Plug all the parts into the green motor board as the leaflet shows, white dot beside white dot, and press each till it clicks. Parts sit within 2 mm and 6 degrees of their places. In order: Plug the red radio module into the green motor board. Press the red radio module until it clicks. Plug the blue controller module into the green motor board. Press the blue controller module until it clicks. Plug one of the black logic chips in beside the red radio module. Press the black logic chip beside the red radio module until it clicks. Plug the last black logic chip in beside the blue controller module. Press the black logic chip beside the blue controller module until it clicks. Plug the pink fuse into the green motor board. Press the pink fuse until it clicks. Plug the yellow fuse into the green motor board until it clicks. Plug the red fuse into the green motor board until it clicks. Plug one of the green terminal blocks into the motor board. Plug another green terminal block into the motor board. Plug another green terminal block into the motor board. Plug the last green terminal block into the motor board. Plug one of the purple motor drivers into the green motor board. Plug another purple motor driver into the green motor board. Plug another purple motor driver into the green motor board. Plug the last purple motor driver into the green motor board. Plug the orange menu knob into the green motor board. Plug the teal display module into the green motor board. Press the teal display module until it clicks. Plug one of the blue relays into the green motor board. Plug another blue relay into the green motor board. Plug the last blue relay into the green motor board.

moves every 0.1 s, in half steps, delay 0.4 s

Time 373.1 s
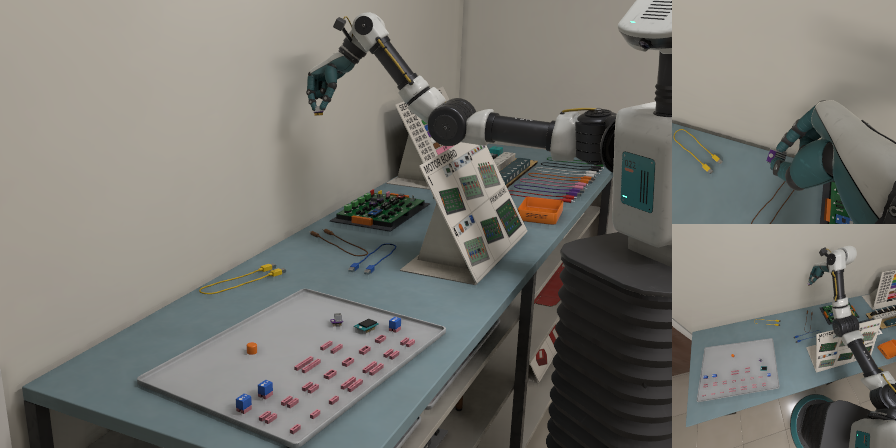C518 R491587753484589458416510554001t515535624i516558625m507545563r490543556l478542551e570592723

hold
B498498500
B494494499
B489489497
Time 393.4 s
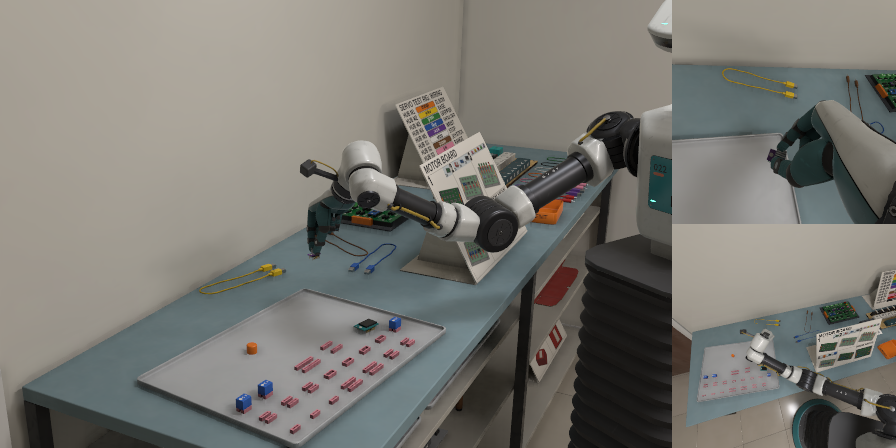C518 R484638657484597482457509590000t515536624i516559625m507545563r490542556l478541551e574627654

R495424604490476499500
R502424607489476501500
R509426606489476503500
R517428607487478505500
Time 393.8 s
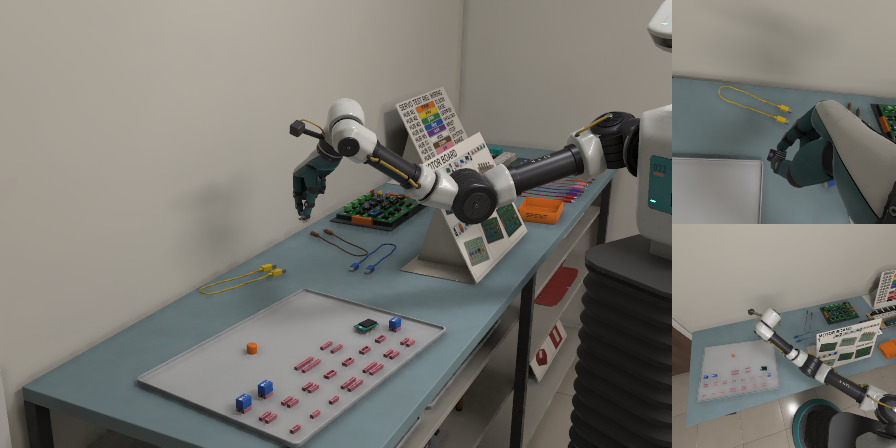C518 R481626673491596475444516582001t515536624i516559625m507545563r490543556l478542551e568616668

R521428605486478506500
R528430606488478508500
R535432607488478511500
R542436606488478511500
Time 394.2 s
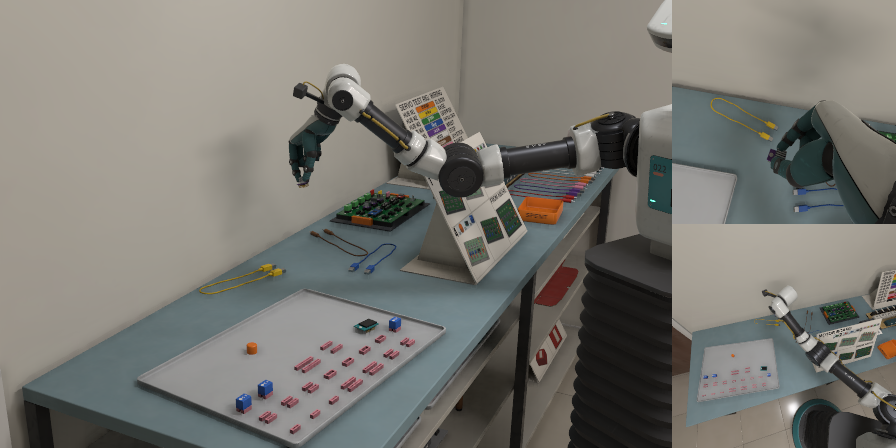C518 R481612693496594467432522570001t515536624i516559625m507545563r490543556l478542551e566606683

R546440601488480513500
R545446587488482513500
R540458569492486512500
R526474540493492507500
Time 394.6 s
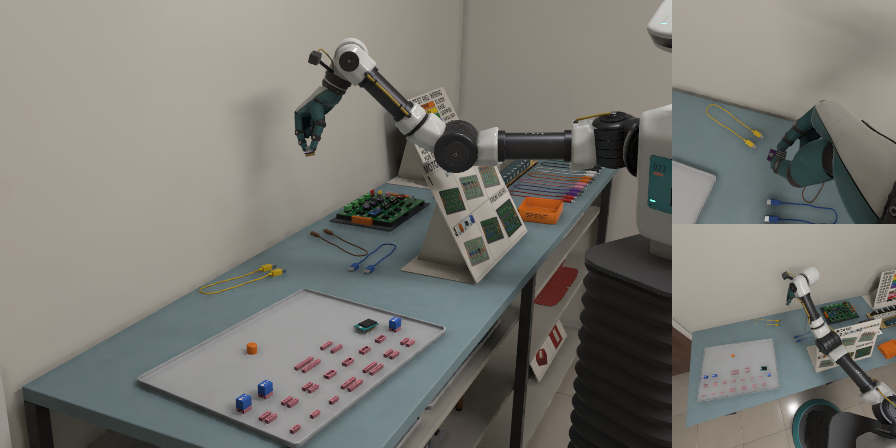C518 R486600713496591459422523558001t515536624i516559625m507545563r490543556l478542551e568597698

R513488515
hold
hold
hold
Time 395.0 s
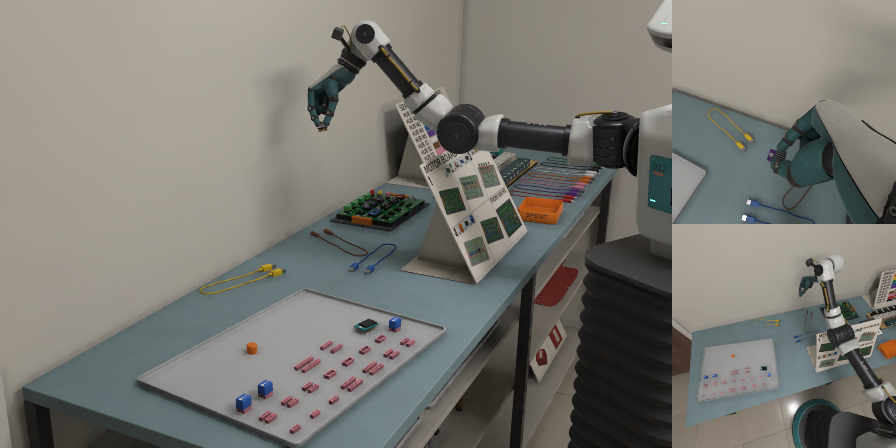C518 R493591729495588452414521547001t515536624i516559625m507545563r490543556l478542551e573592709

hold
hold
R507498498
R508498497
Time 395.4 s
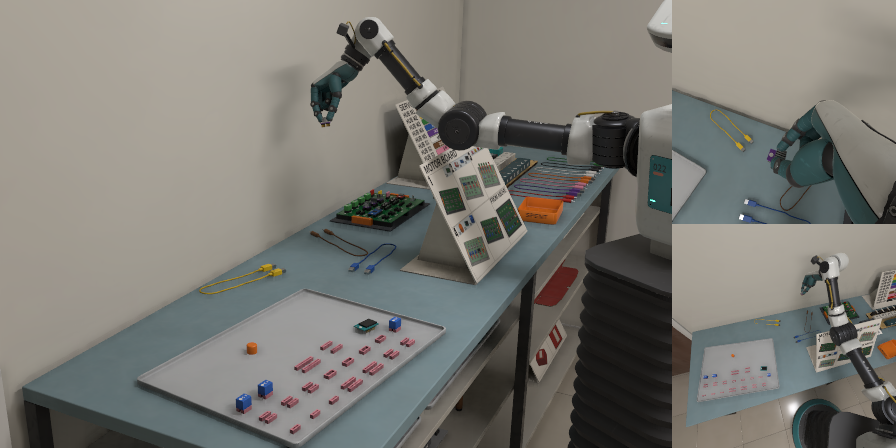C518 R493591730494587451414520546001t515536624i516559625m507545563r490543556l478542551e573592709

hold
hold
hold
B499499500
B497497499
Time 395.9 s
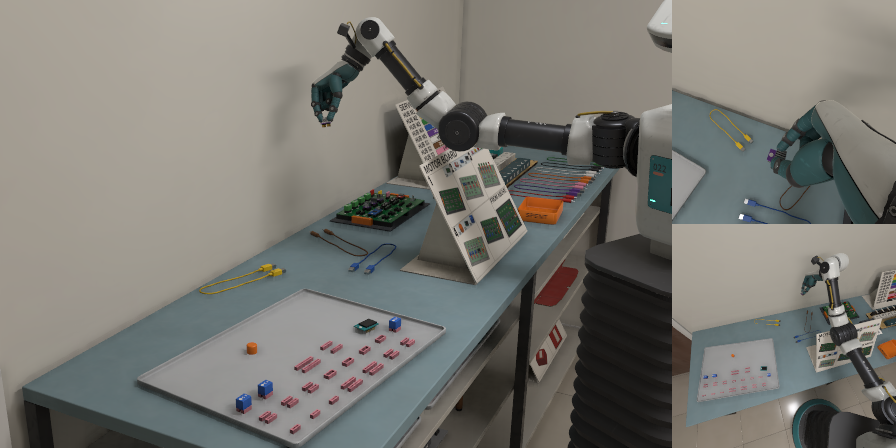C518 R494591730494587451414521546001t515536624i516559625m507545563r490543556l478542551e573593710

B493493498
B488489497
R507498504500500500500 B484485496
B481482495
R506496500 B478478495
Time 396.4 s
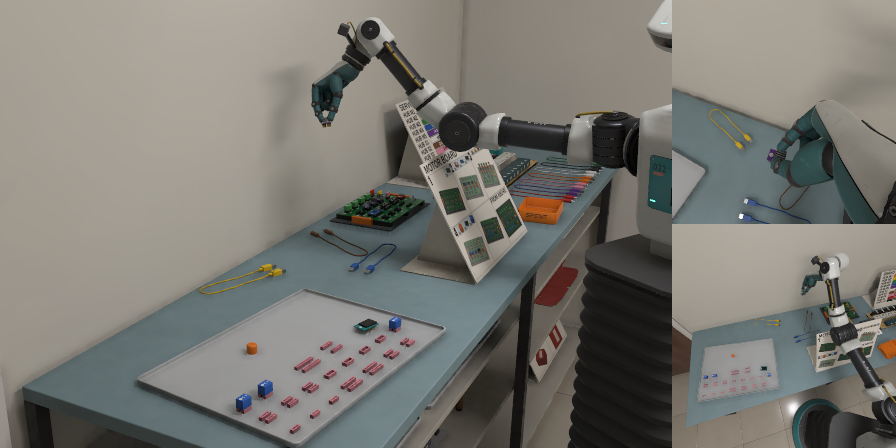C518 R494591732494587451414520547001t515536624i516559625m507545563r490543556l478542551e574593712

B475476494
B472473493
B470471492
B468470492
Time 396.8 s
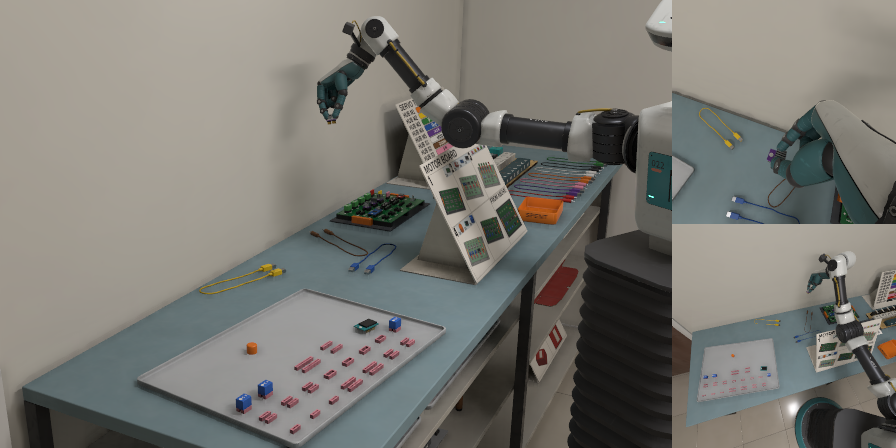C518 R498591743494587451415521548001t515536624i516559625m507545563r490543556l478542551e578592723

B466468491
B466467491
B465466491
B465467492
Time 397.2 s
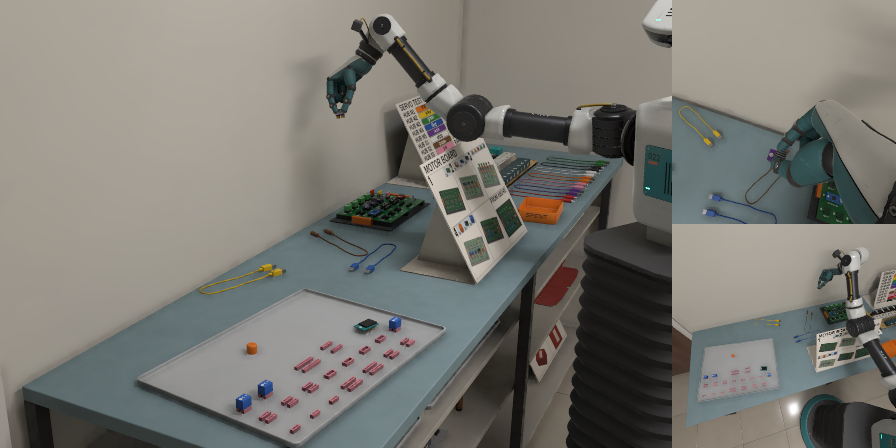C518 R505591762493587451415521549001t515536624i516559625m507545563r490543556l478542550e584592742

B466468492
B468469492
B469471492
B471472492
